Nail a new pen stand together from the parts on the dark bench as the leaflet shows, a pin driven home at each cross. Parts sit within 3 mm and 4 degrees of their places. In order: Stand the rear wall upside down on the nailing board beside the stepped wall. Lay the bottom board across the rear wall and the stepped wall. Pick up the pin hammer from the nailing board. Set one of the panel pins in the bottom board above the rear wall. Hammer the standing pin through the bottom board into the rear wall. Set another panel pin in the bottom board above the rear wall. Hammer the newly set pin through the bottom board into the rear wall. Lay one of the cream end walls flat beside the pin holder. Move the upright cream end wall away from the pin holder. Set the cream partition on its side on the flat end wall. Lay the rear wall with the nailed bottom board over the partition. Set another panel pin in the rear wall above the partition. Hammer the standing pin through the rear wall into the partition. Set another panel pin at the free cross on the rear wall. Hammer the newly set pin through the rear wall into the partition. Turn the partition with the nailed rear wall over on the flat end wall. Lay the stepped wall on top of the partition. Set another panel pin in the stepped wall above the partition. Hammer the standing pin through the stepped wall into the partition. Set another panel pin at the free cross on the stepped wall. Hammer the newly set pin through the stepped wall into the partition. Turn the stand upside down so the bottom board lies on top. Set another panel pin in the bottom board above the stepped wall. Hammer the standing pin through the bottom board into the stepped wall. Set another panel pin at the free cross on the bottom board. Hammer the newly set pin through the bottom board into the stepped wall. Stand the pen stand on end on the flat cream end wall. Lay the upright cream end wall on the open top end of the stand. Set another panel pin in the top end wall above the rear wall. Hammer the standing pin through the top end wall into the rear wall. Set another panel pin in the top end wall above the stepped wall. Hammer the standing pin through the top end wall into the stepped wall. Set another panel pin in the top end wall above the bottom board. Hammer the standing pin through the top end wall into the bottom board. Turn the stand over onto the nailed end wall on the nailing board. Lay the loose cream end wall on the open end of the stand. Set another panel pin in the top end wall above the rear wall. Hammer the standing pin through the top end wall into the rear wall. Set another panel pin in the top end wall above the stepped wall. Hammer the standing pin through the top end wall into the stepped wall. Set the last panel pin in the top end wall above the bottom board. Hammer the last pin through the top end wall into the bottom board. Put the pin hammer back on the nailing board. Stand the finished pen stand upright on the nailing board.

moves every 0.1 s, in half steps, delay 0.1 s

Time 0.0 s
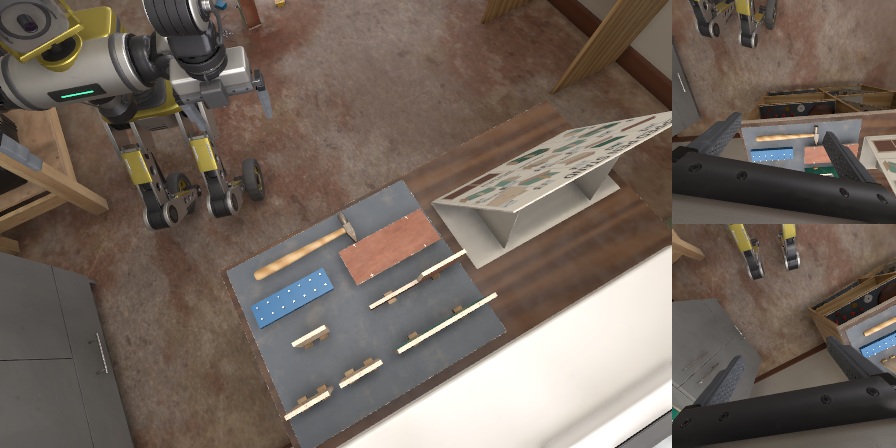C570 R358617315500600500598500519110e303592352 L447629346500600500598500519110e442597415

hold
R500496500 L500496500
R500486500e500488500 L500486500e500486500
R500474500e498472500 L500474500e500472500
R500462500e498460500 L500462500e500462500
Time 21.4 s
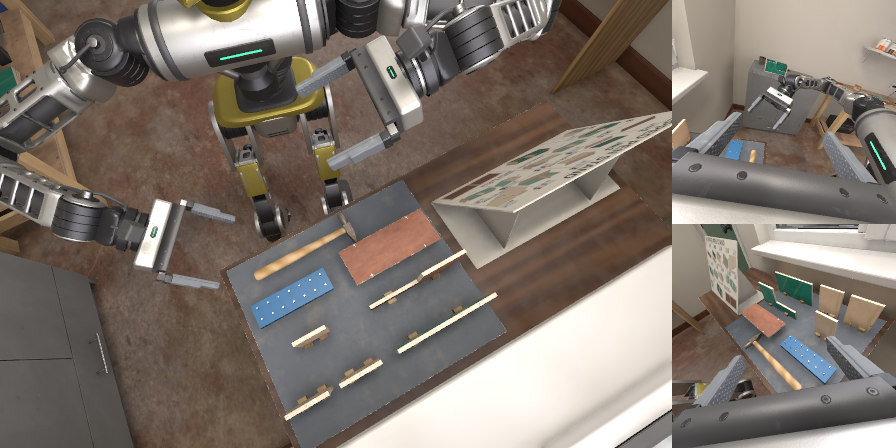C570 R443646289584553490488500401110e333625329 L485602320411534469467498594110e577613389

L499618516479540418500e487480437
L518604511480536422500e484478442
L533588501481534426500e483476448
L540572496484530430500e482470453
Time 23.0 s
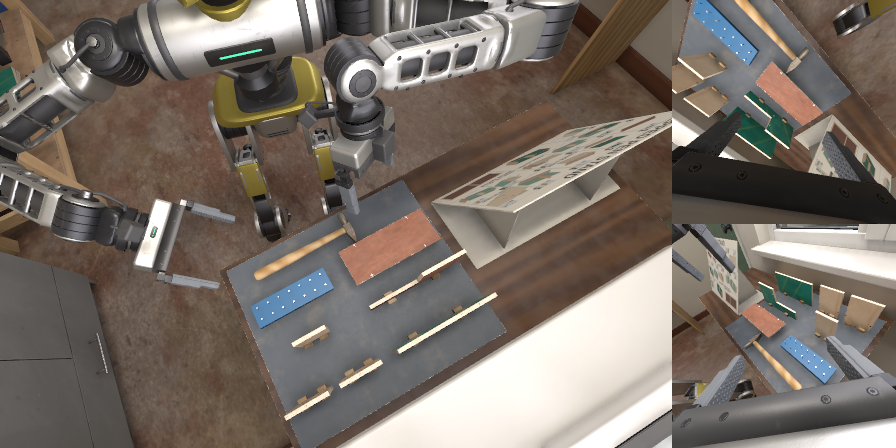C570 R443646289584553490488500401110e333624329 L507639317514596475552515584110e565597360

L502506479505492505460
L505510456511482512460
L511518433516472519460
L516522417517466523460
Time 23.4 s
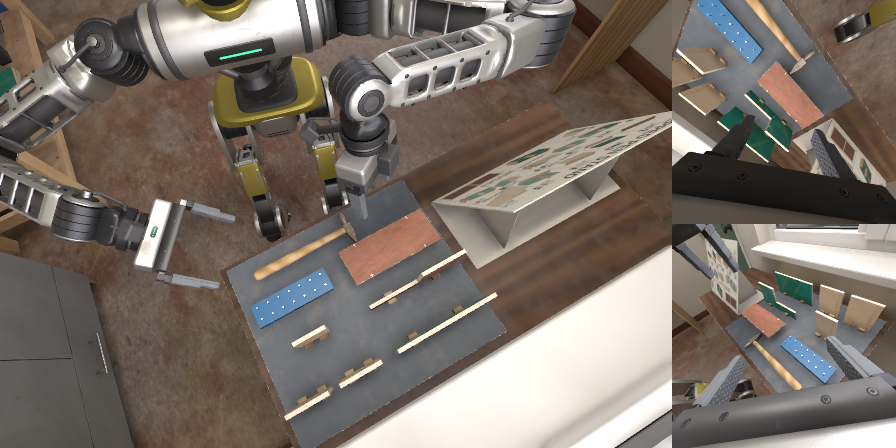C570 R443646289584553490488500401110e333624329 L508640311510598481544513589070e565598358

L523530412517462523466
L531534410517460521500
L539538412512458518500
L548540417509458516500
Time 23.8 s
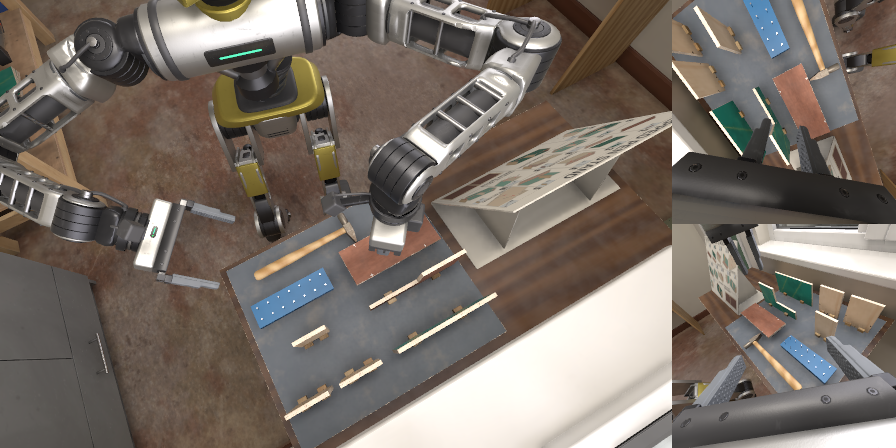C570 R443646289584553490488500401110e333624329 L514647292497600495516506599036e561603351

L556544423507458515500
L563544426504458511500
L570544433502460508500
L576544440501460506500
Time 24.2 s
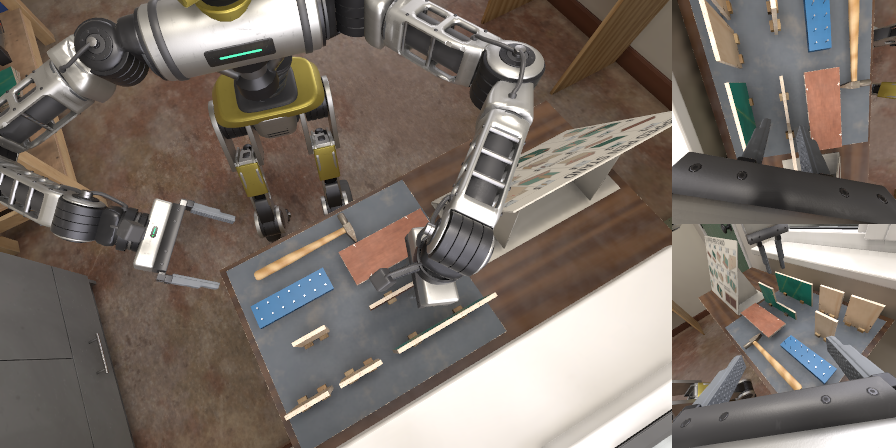C570 R443646289584553490488500401110e333624329 L526656276488599498484500599036e557608345

L581542447499460504500
L578540454498462500500
L565530466498470498500
L545520479498480498500
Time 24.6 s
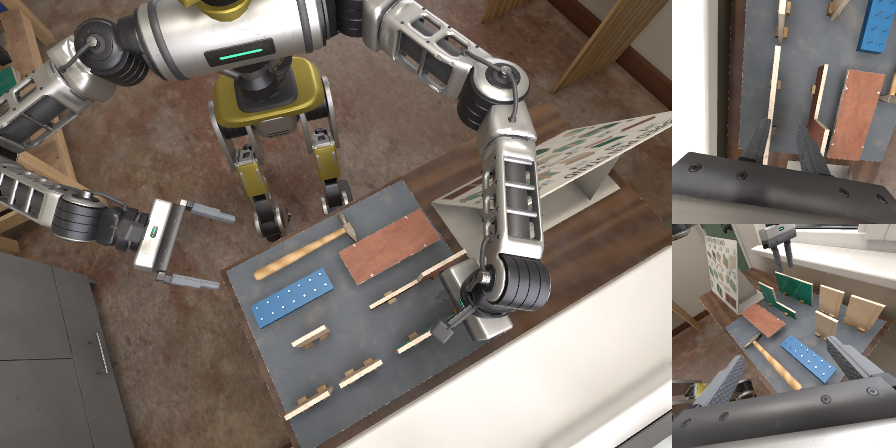C570 R443646289584553490488500401110e333624329 L542665266486599495458499591036e553612341

L524508489498490498500
hold
hold
hold
L498520498
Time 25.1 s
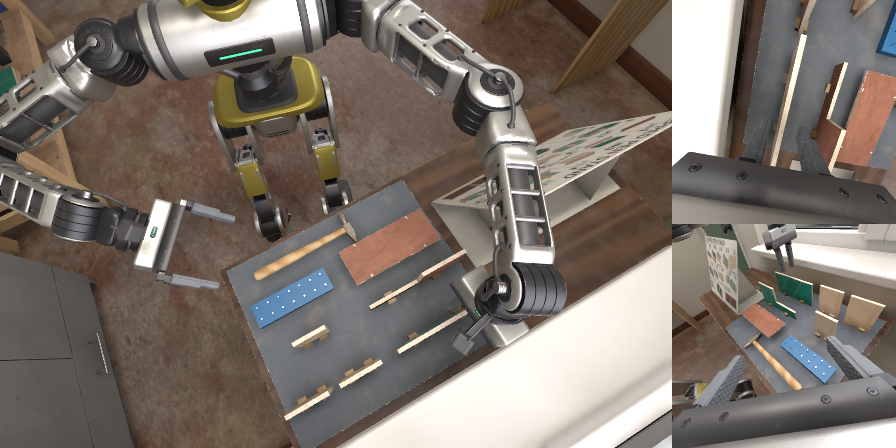C570 R443646289584553490488500401110e333624329 L546666264487599493452500588036e551613340

L495540497
L493552497500500502500
L493550495
L493546497
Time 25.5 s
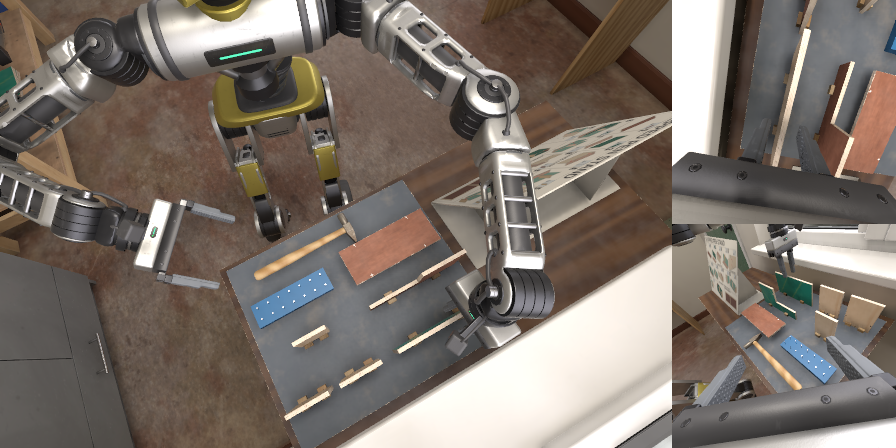C570 R443646289584553490488500401110e333624329 L546673263487599493452500588036e550617339

L495536497
L498522498
hold
hold
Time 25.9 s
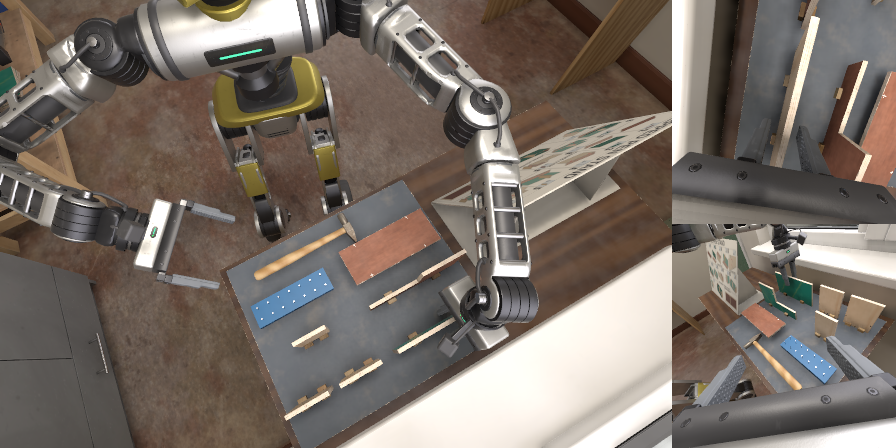C570 R443646289584553490488500401110e333624329 L545681263486599493452499588036e549620338

L500498500500500500464
hold
hold
hold
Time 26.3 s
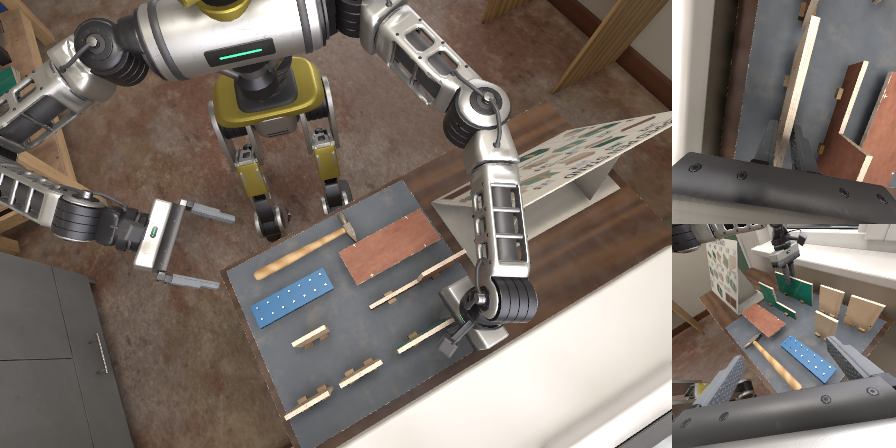C570 R443646289584553490488500401110e333624329 L545681263487599493452500588007e549620338

hold
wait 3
L500476500
L498448500
L493416504
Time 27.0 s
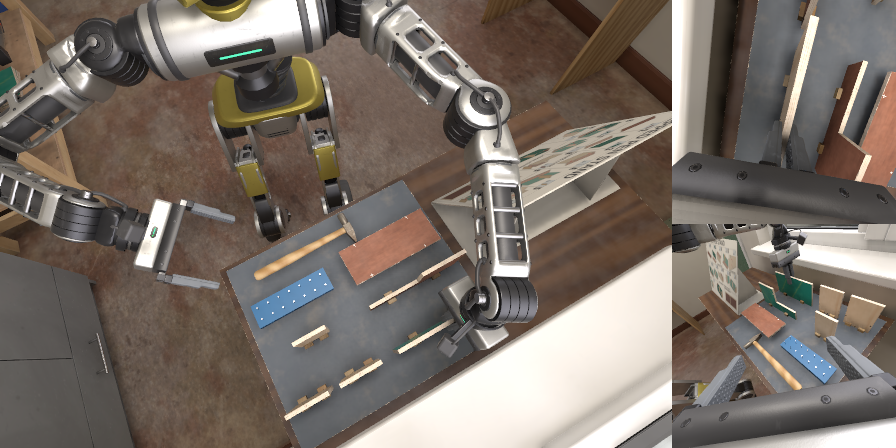C570 R443646289584553490488500401110e333624329 L545679263487599493452499588007e549620338

L486398511
L475392519e517444515
L464396526500500500500
L449404531
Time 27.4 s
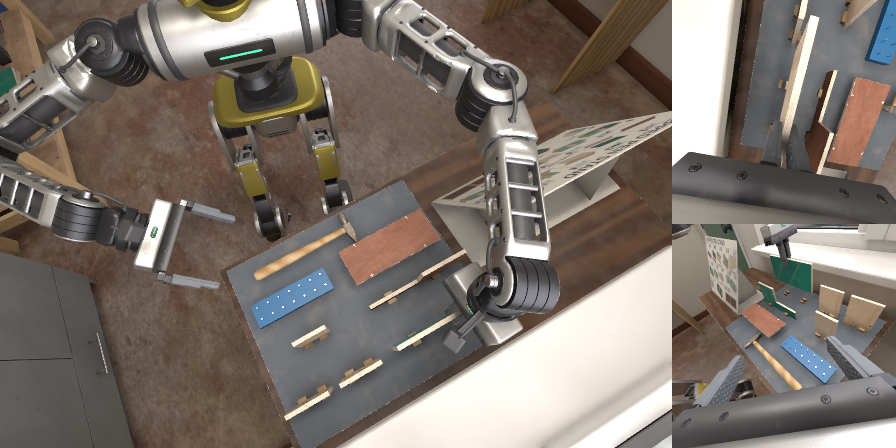C570 R443646289584553490488500401110e333625329 L542659265487599493452500588007e552610341

L435414534
L420434539
L408450541
L404462542
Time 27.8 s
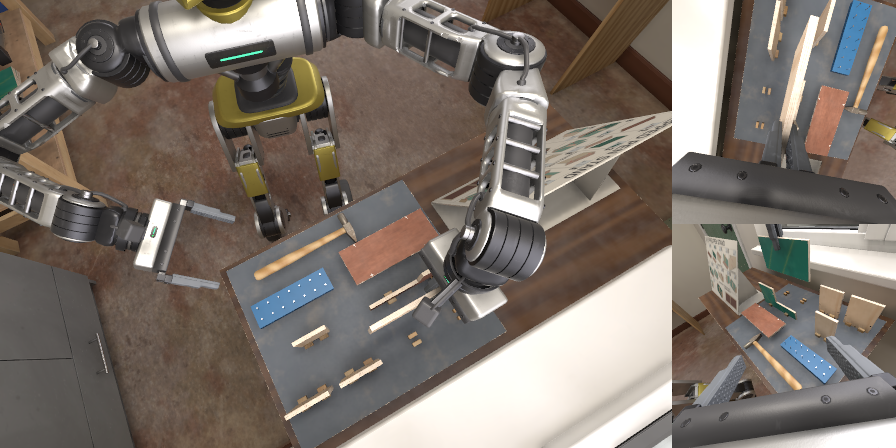C570 R443646289584553490488500401110e334625329 L528642272487599493452500588007e554602344

L406468539
L425474532
L447482521
L472492512
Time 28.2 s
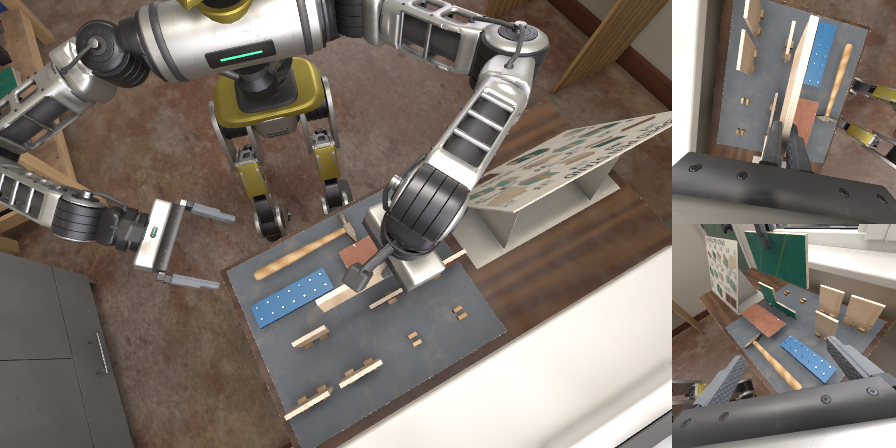C570 R443646289584553490488500401110e334625329 L510634280487599493452500588007e553598344

hold
hold
hold
B500500505
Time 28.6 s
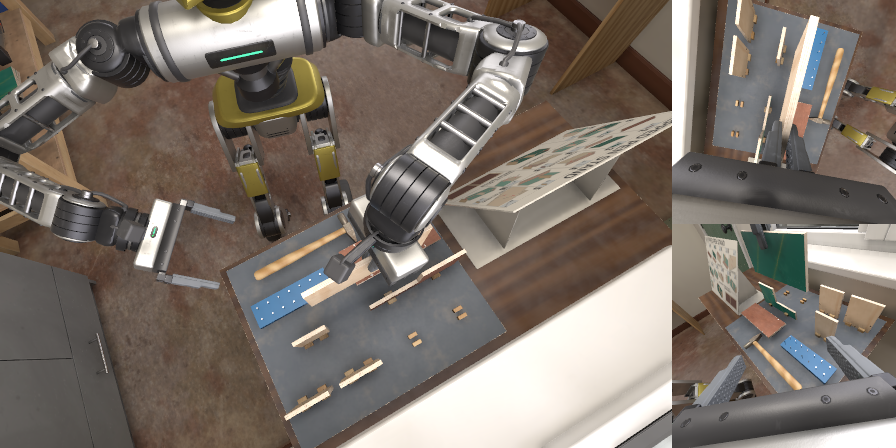C570 R443646289584553490488500401110e334625329 L506633282487599493452500588007e552598343

B500500518
R502500502 B500500536
R504500501 L504500501 B500500552
B500500560
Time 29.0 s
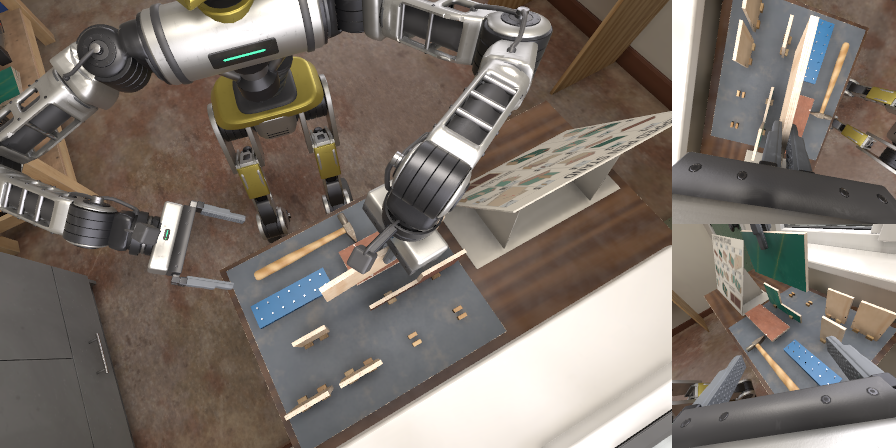C570 R451646289585553496495500400110e337625323 L514633286487599492446500584007e555598349

R502500500 B500500561
L500498500 B499500555
B499500542
L498498500 B500500523
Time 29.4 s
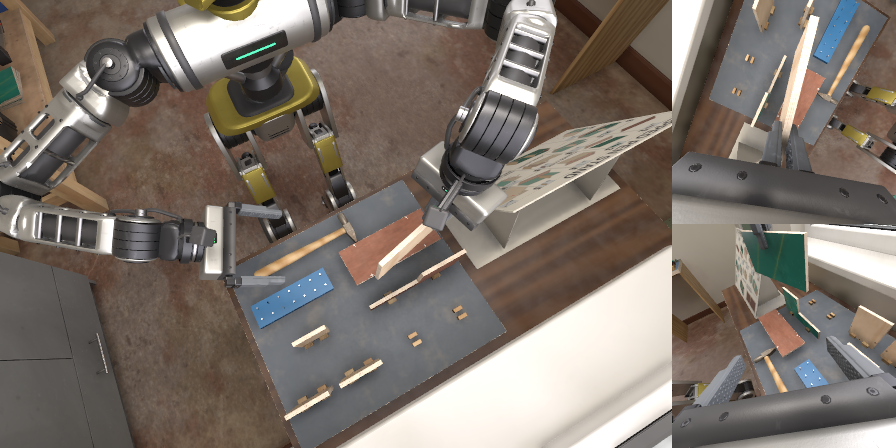C570 R469646292584553511512500401110e352625305 L532633300489599490432500573007e562598369

R496500499
L497500496
hold
hold
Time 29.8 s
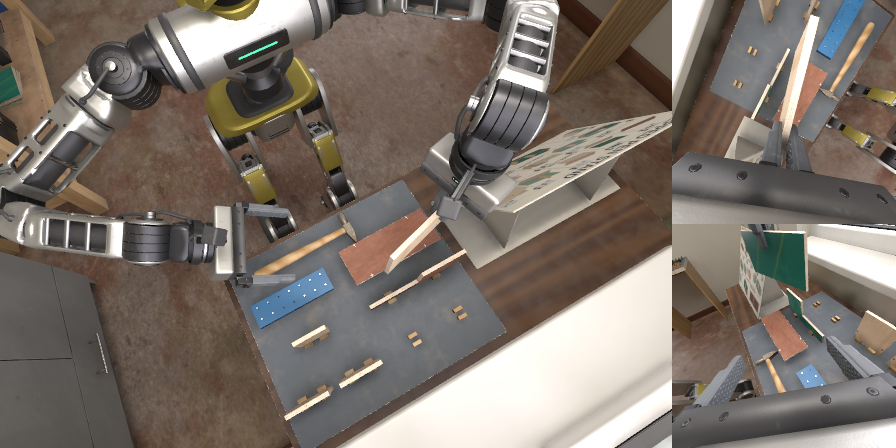C570 R471646293584553512515500401110e355625302 L534633302489599490431500572007e562598374

hold
hold
R496504501515506503460 L481500496501494516500
R494506499530514506460 L461502490502488532500
R491510498543520510460 L442502483503484546500
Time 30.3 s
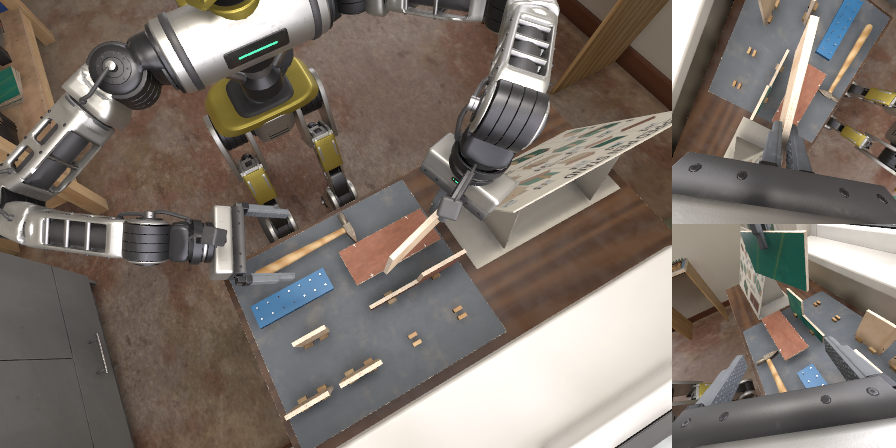C570 R471646293584553513513504401089e355625302 L533633301485598490429497571007e562598373

R489510498551524512466 L431502479505480556500
R489510498556526515500 L426500478506478560500
R489508498556526515500 L428498478506478560500
R490506500556528513500 L430496477504478560500
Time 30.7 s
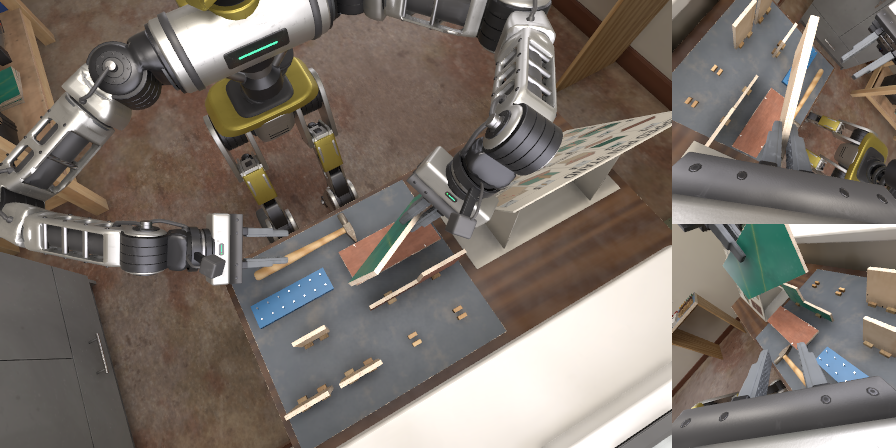C570 R469648292582555519495539408036e355625302 L519634297451586488427466560007e563606371

R487506498556528513500 L430496477504478560500
R487506498556526515500 L430496477504478560500
R489504496556526515500 L434496475504478560500
R489502496556528515500 L436494474504478562500
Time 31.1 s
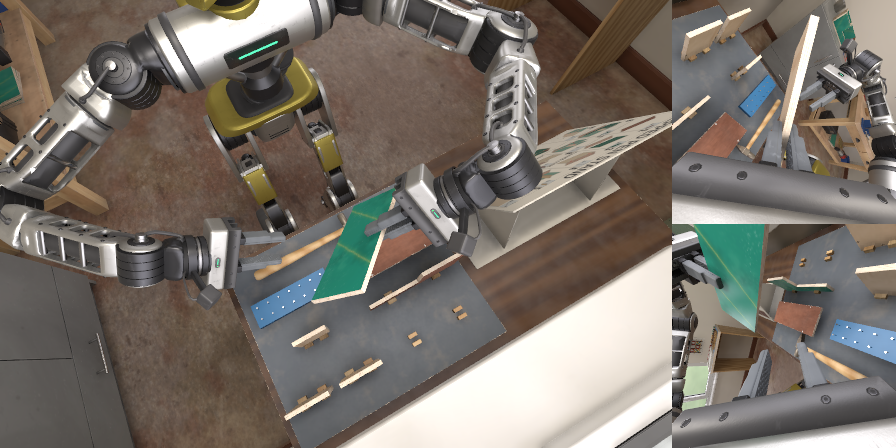C570 R466649292580554525473571435036e354625303 L504633292421558480441435547007e563619372

R489500496554528516500 L436492476504478562500
R489498496554526516500 L436492476504478560500
R489498496556526515500 L442494475506480558500
R489496494556526515500 L455496479504484548500
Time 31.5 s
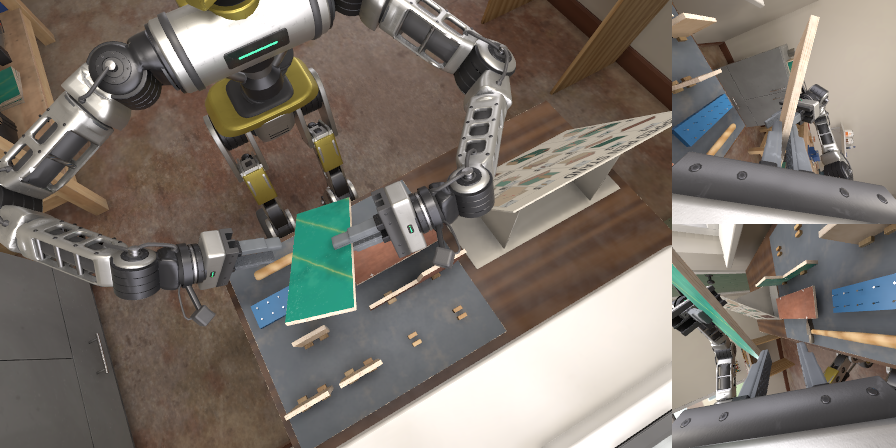C570 R464649291580551531454586476036e354624303 L490632287407519467469412537007e560635373

R489496494556526515500 L467496486503488534500
R491494494556526515500 L482496493502492518500
R491494494557526517500
R490492492557526517500
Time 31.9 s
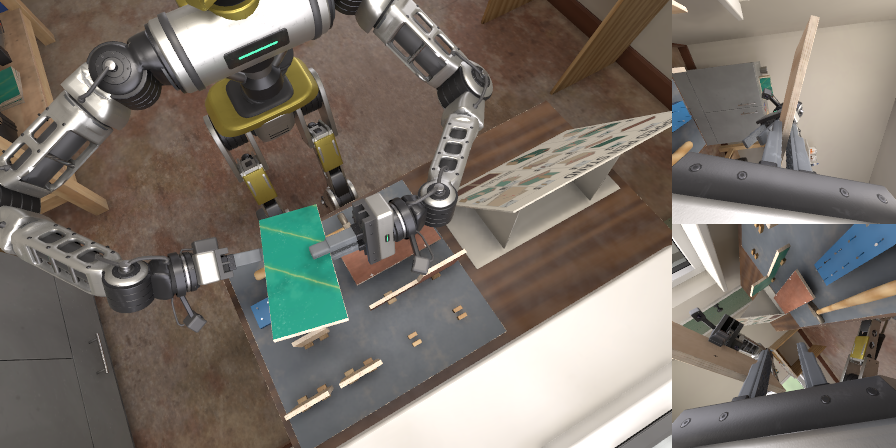C570 R462648290581546536444580522036e353624303 L483631283409495458490406533007e556646374

R490490490556526515500
R489488488556524515500
R490488490556522515500e498492500
R489488488556524515500e495490503
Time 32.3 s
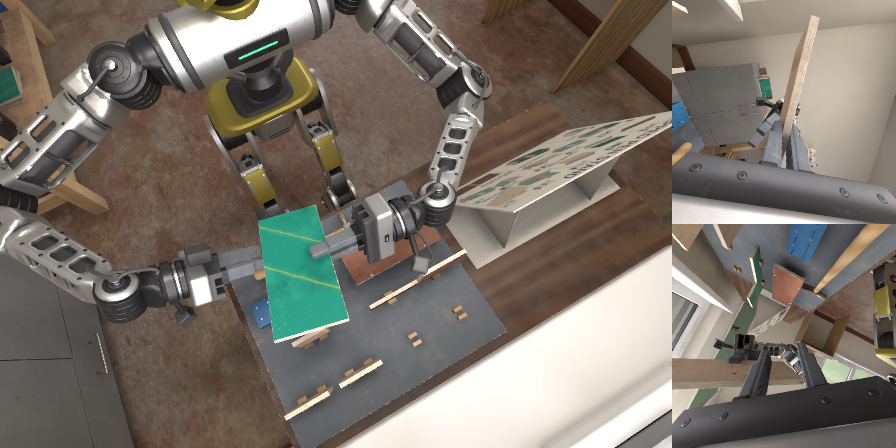C570 R459646288583540539444556562036e352623304 L483631283409495458490406533007e556646374

R489486486558524515500e495490503 L500500500498500502500
R489484486558522513500e496496503
R489484484558520513500 L498500500
R489484484558520513500 L498498500500500500500
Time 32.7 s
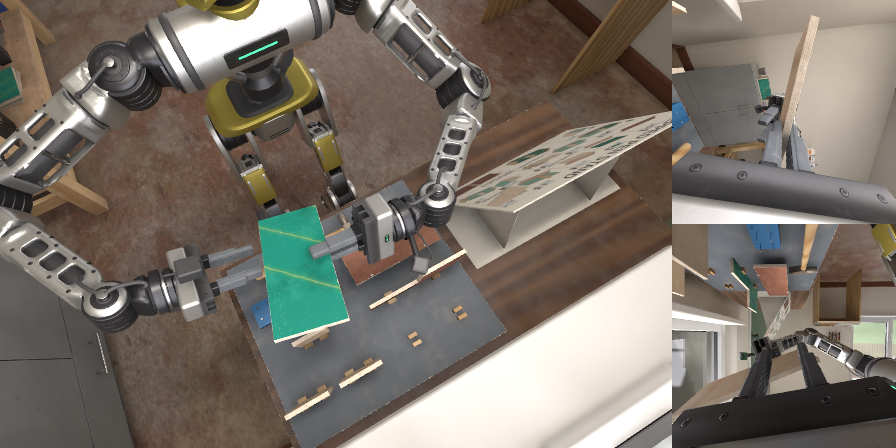C570 R457643285586532540453518587036e351622305 L483631283409494458491406533007e555647374

R488484482560520512500
R488482480560520512500
R487482478559518510500
R487480478559518510500
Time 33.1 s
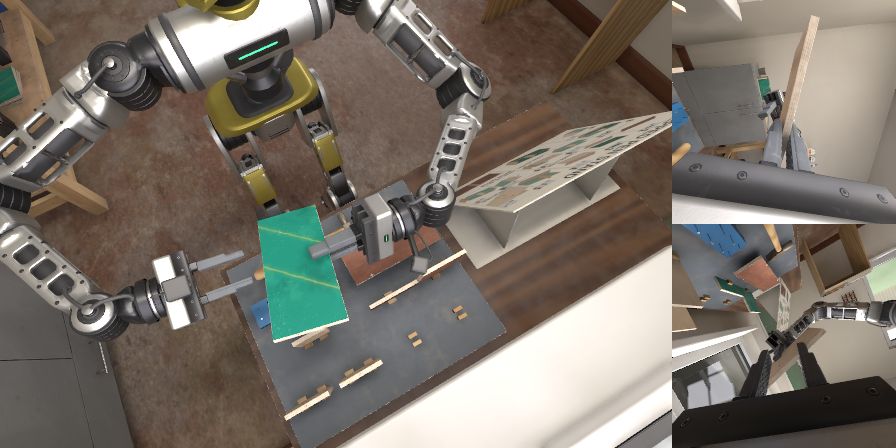C570 R455640281589523539467474591036e350621306 L483631283409494458491406533007e555647374

R485480477561518510500
R485478475561516508500
R483478475562514506500
R482478473562514506500
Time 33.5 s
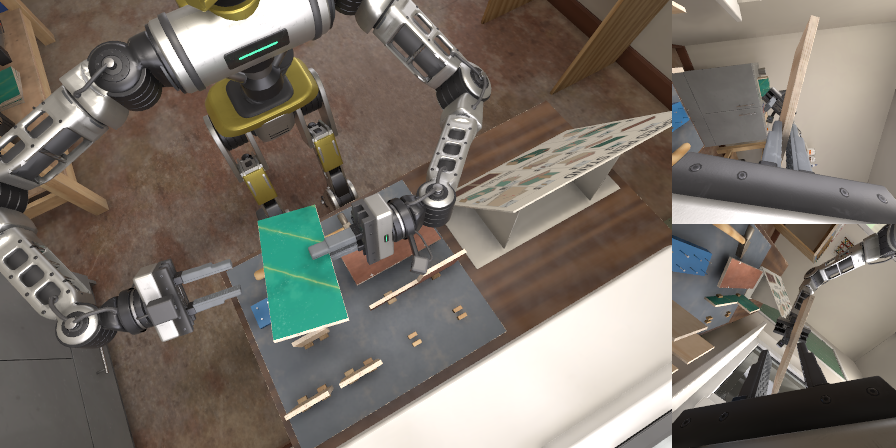C570 R451635276593513535481434573036e349621306 L483631283409494458491406533007e555647374

R482478473558512505500
R485480477548510505500
R488486482537508503500
R494492491520504500500
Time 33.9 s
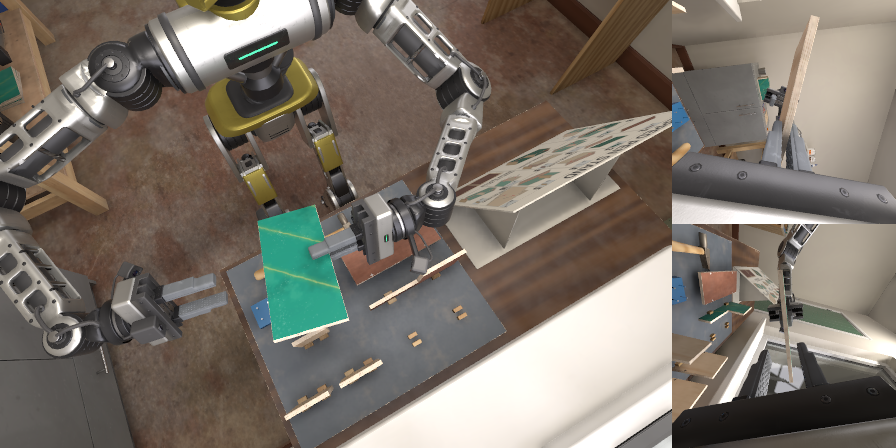C570 R448631270595503530489409541036e348620307 L483631283409494458491406533007e555647374

hold
hold
R522500506
R544500514
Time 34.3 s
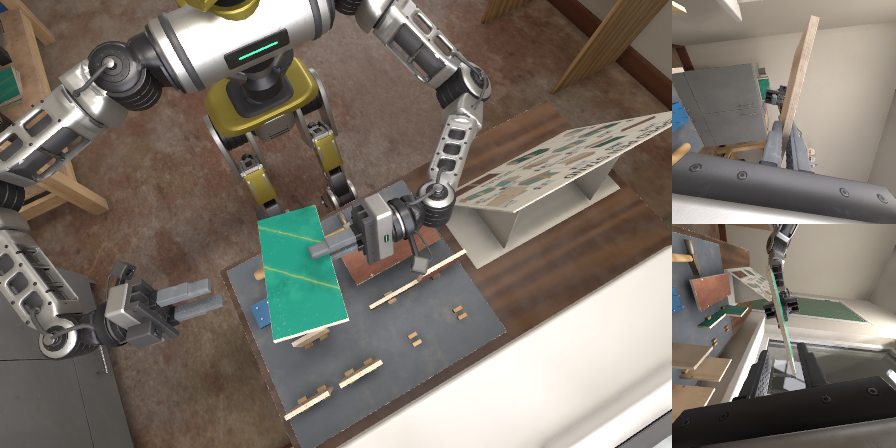C570 R447630269596500529490406532036e348620308 L483631283409494458491406533007e555647374

R567498519
R580498525
R580500525
R568500521
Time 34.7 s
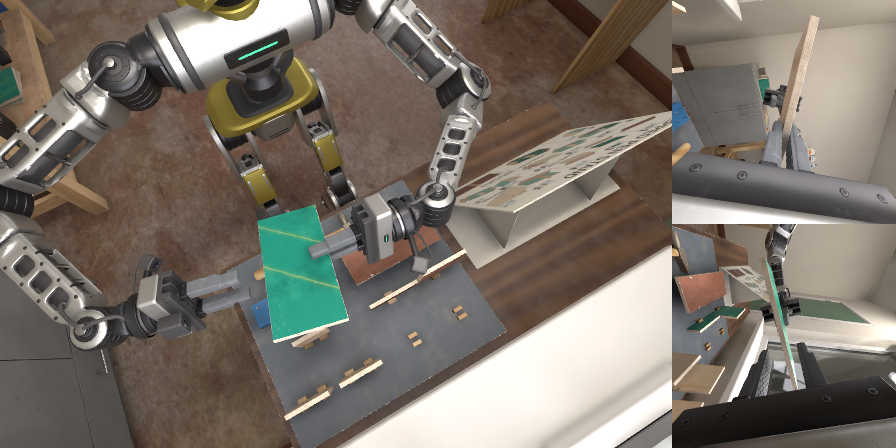C570 R460630273596500529490406533036e353622304 L483631283409494458491406533007e555647374

R552500516e525502481
R541500512
R524500507
hold
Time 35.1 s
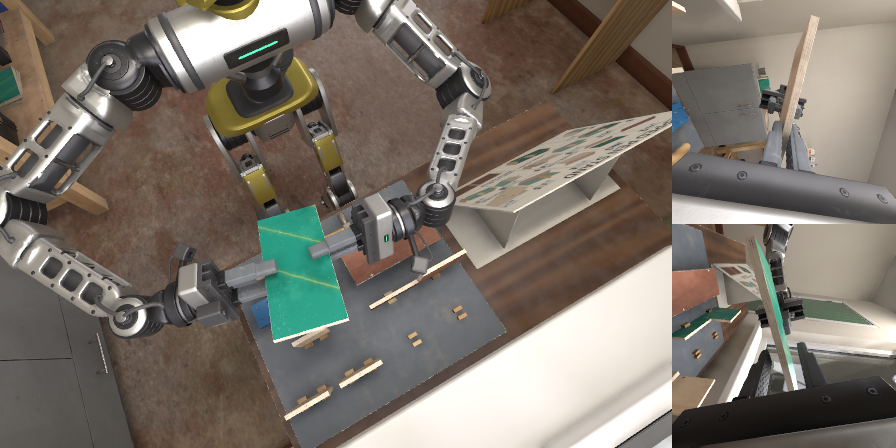C570 R472630277596500529490406533036e359624299 L483631283409494458491406533007e555646374

hold
R500500500498500500464
R500500500
hold
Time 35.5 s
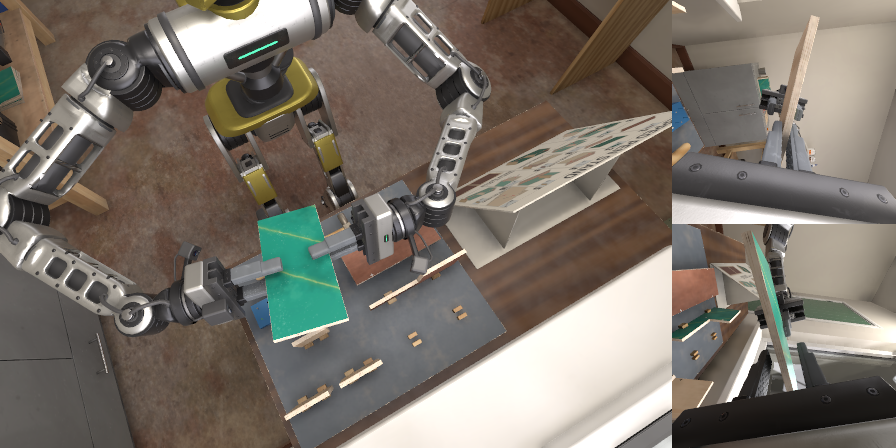C570 R473630277596500529490406533034e359624299 L483631283409494458491406533007e555646374

hold
hold
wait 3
L502500500500500500524
hold
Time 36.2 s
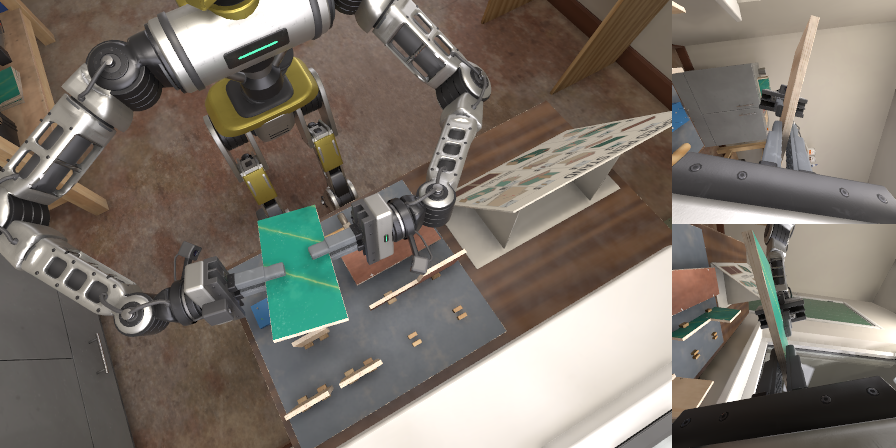C570 R473630277596501529491406533007e359624299 L483631283409494458491406533007e555646374

hold
hold
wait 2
L511500506
L532502516
